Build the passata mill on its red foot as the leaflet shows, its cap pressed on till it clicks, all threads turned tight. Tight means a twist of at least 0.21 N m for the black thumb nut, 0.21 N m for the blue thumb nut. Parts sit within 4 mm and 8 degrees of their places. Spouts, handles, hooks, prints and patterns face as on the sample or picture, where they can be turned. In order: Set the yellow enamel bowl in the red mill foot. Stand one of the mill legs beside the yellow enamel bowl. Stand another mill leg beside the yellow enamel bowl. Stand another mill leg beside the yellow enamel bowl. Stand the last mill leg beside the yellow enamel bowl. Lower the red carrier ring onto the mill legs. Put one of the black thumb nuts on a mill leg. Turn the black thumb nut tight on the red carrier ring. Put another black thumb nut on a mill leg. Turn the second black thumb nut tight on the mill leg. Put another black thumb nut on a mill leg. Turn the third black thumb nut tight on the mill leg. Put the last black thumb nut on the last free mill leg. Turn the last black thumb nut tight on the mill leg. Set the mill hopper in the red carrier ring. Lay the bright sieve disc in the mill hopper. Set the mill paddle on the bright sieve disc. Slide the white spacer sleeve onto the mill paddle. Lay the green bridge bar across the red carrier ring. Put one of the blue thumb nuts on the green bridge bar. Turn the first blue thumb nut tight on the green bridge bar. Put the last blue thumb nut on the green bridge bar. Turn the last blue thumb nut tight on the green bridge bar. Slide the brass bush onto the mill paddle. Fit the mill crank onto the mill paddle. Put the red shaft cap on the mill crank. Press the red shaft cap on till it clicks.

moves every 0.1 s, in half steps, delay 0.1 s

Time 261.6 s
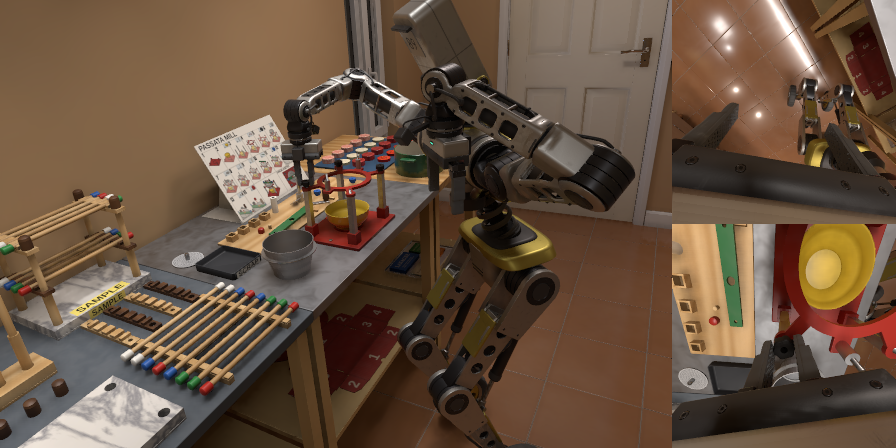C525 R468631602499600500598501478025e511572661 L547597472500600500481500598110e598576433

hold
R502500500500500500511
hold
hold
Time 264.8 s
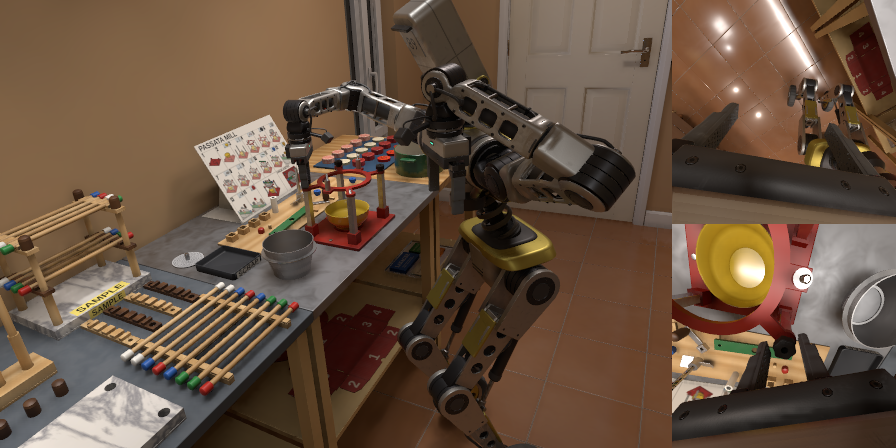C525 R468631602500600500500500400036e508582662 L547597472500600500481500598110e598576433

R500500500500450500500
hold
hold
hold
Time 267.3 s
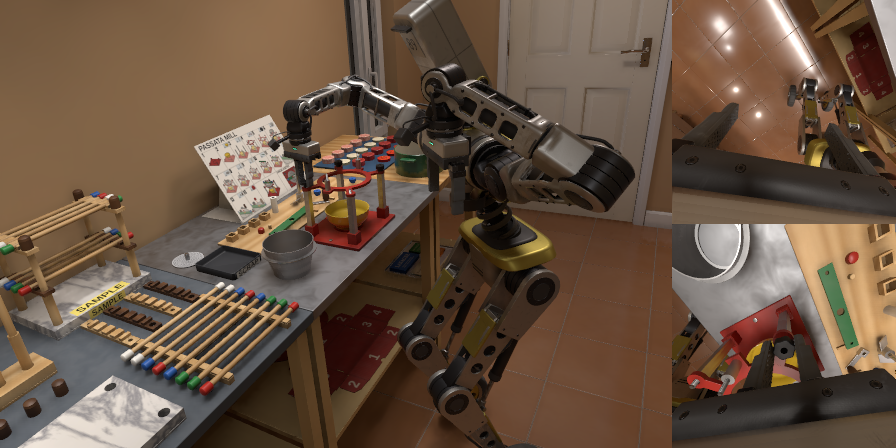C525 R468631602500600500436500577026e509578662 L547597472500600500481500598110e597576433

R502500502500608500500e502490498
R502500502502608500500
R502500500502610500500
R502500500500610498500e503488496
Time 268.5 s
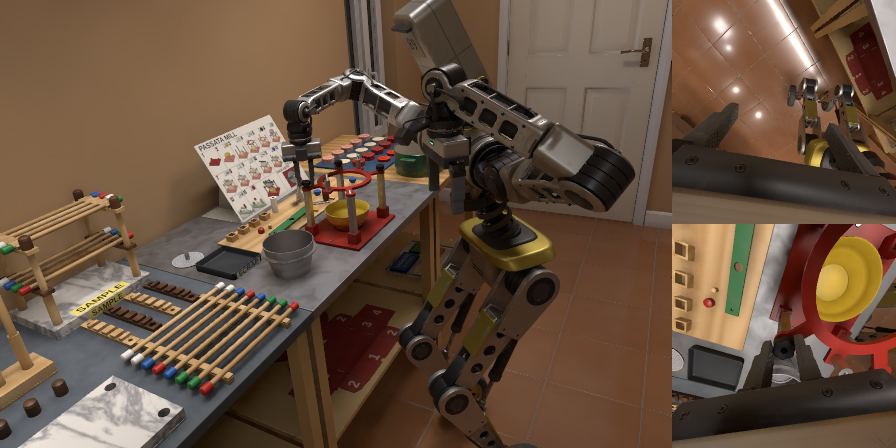C525 R468631602500600500600500501026e510573661 L547597472500600500481500598110e597576433

hold
R500500500500498500510
hold
hold
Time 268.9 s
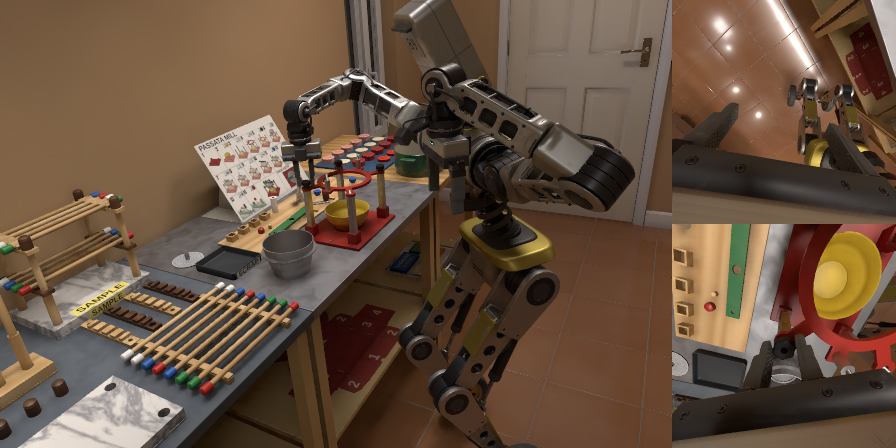C525 R468631602500600500600500499028e510573661 L547597472500600500481500598110e597576433

hold
R500500500500494500500
R500500500500464500500
R500500500500432500500
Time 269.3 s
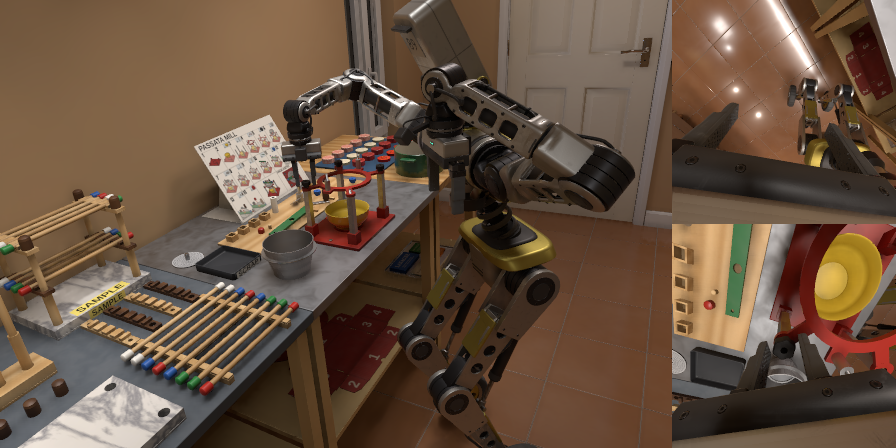C525 R468631602500600500600500505036e510573661 L547597472500600500481500598110e597576433

R502502500500408498500e498504502
R500500500500396500500
R500500500500392500500
R500502500500392500500
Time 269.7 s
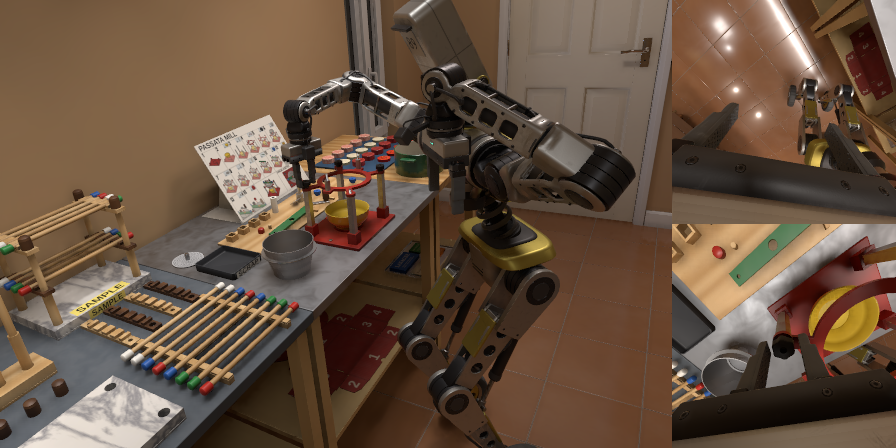C525 R468631602500600500572500569036e510574661 L547597472500600500481500598110e598575433

R500500500500392500500e500506502
R500500500500390500500
R500498500500390500500
R500500500500392500500
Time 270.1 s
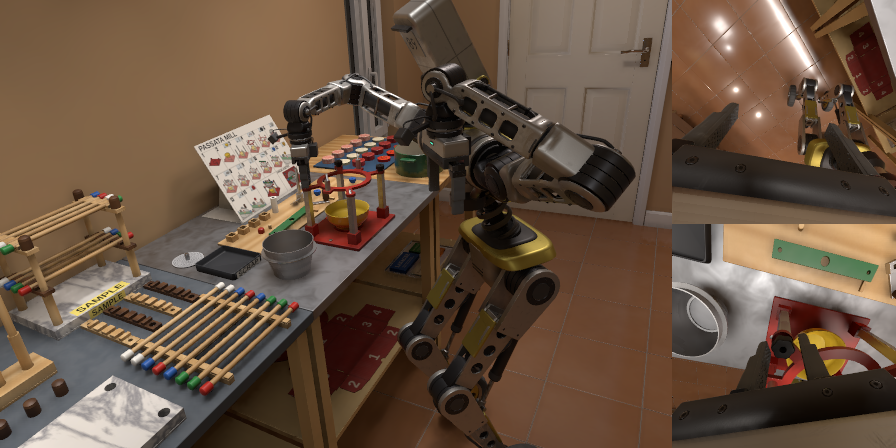C525 R468631602500600500507500600036e509576662 L547597472500600500481500598110e598576433

R500500500500392500500e498504500
R500500500500392500500
R500500500500392500500
R500502500500390498500e498506500
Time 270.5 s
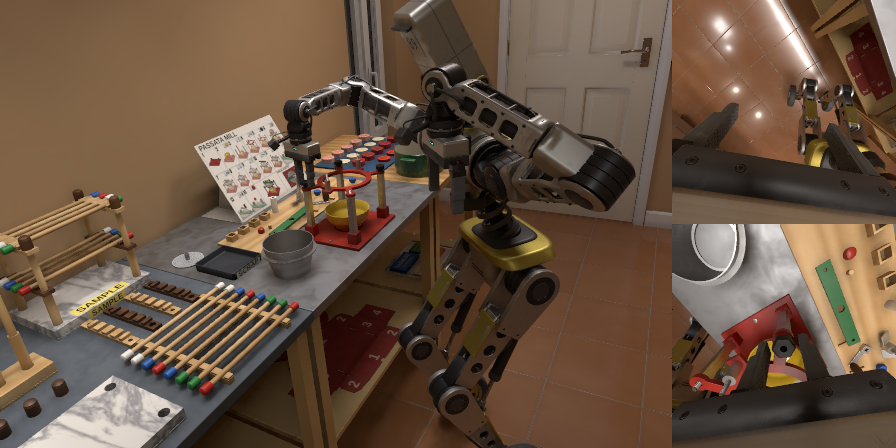C525 R468631602500600500431500573036e509578662 L547597472500600500481500598110e598575433

R500500500500390500500
R500498500500392500500
R500500500500392500500e498504500
R500502500500392500500
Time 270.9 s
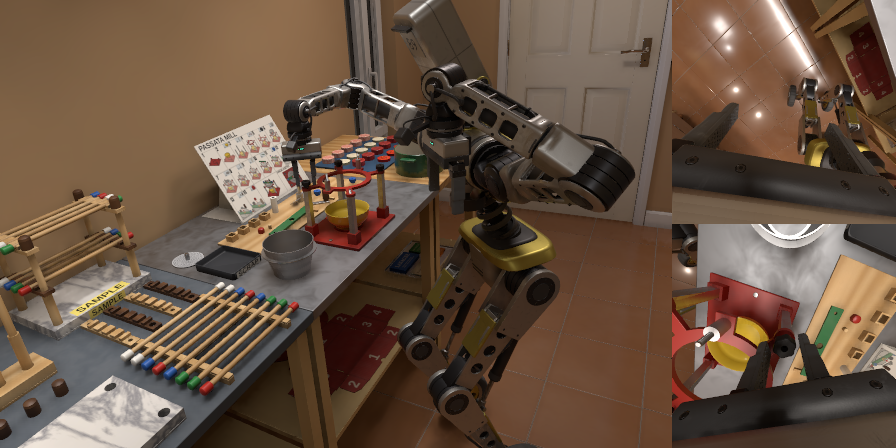C525 R468631602500600500401500488036e509580662 L547597472500600500481500598110e597576433

R500500500500390500500
R500500500500390500500e498504500
R500500500500392500500
R500500500500392500500
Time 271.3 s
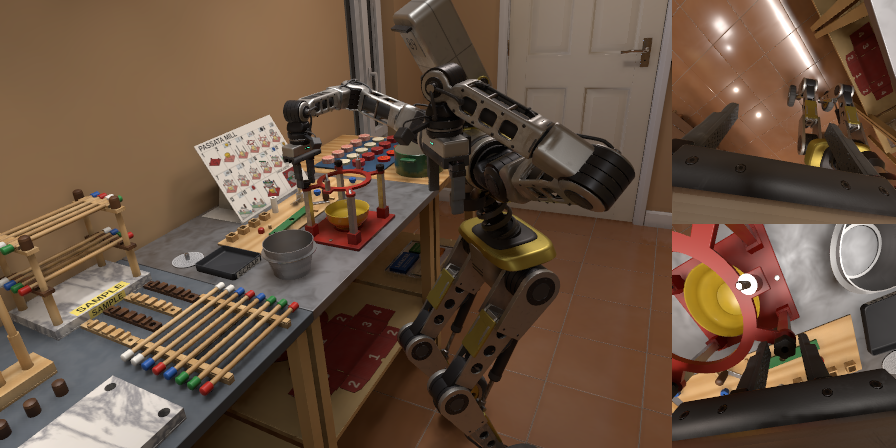C525 R468631602500600500443500418036e508581662 L547597472500600500481500598110e598576433

R500500500500392498500
R500500500500392500500e498500498
R500500500500400500500
R500500500500416500500
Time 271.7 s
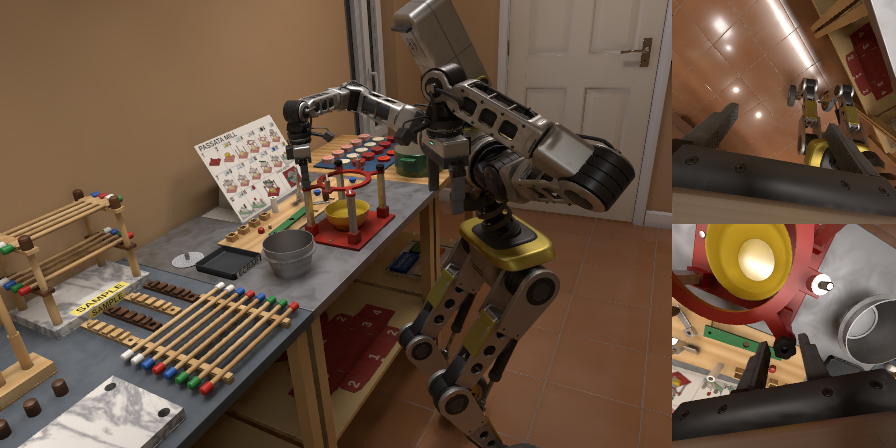C525 R468631602500600500511500401036e508582662 L547597472500600500481500598110e598576433

R500500500500452500500
R500500500500484500500
hold
hold
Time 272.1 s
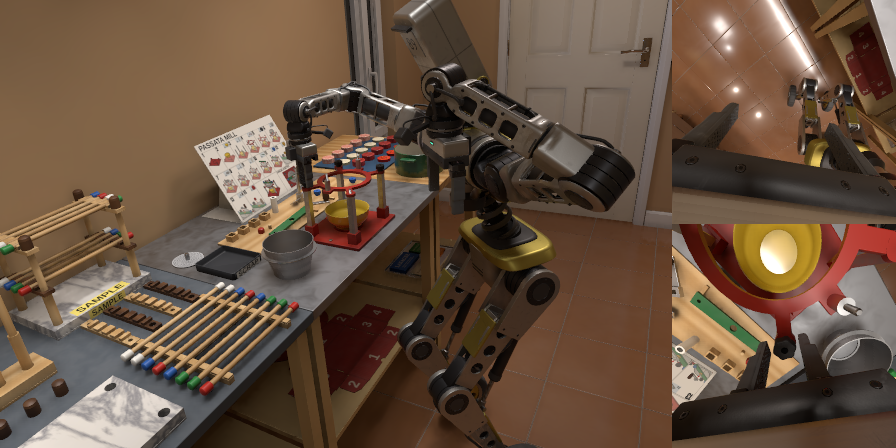C525 R468631602500600500550500413036e508583662 L547597472500600500481500598110e598576433

R500500500500500500476
hold
hold
hold
R500500500500508500500
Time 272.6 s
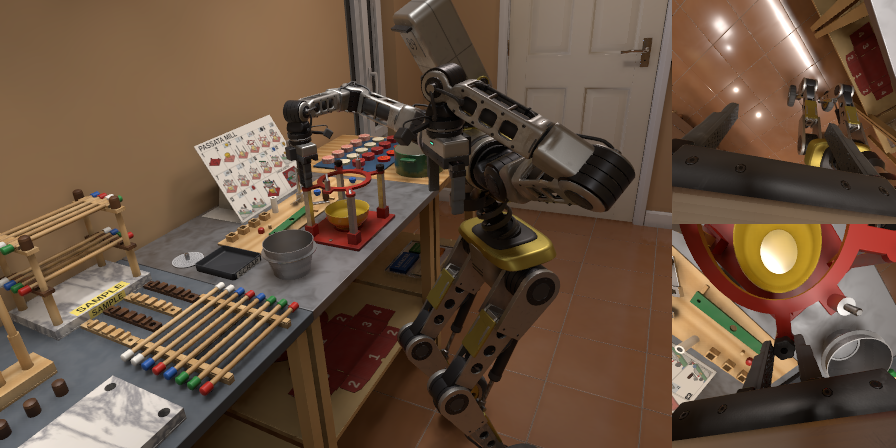C525 R468631602500600500550500413027e508583662 L547597472500600500481500598110e598576433

R500500500500538500500
R500500500500570500500
R500500500500592500500e502488498
R500500500500604500500
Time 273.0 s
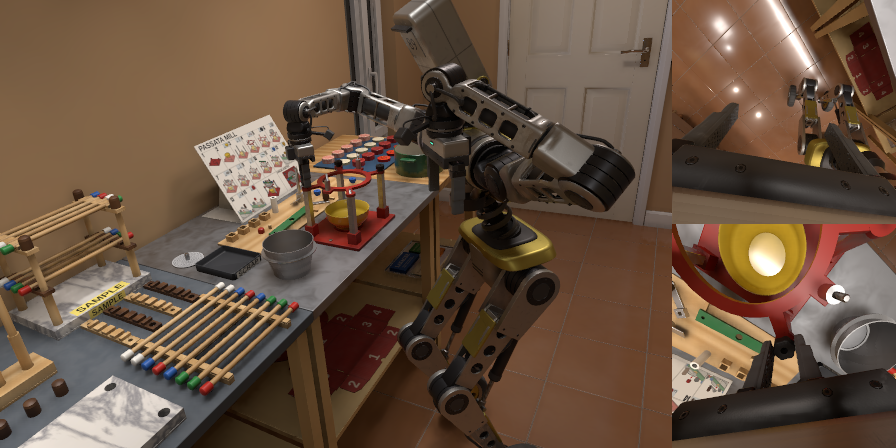C525 R468631602500600500523500403027e508583662 L547597472500600500481500598110e598576433

R500500500500608500500
R500500502500608500500
R500500502500608500500
R500500502502610500500e502490498
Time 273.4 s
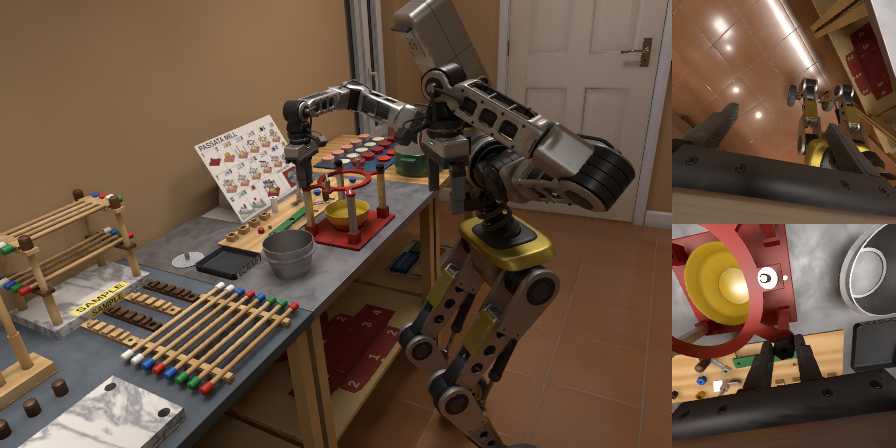C525 R468631602500600500446500416027e508582662 L547597472500600500481500598110e598576433

R502500502502610500500
R502500502500608500500
R502500502500608500500e504490501
R502500502500610498500
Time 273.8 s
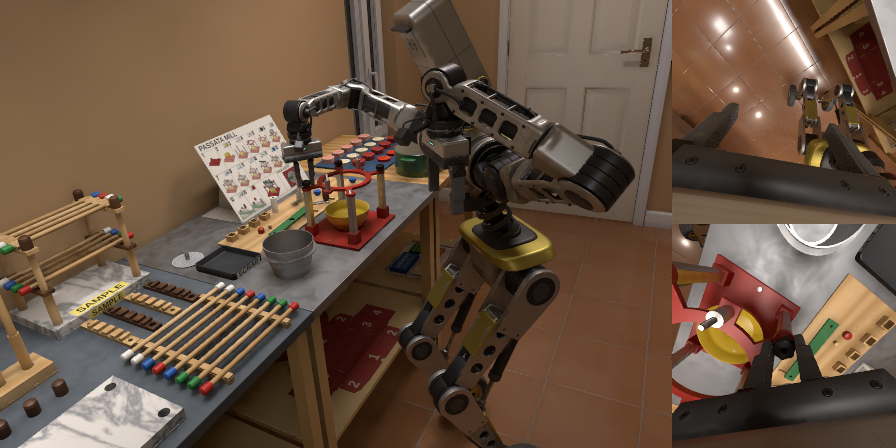C525 R468631602500600500401500483027e508580662 L547597472500600500481500598110e598576433

R502500502500610498500
R502500502500608498500
R502500502500608498500e502490498
R502500502500610498500
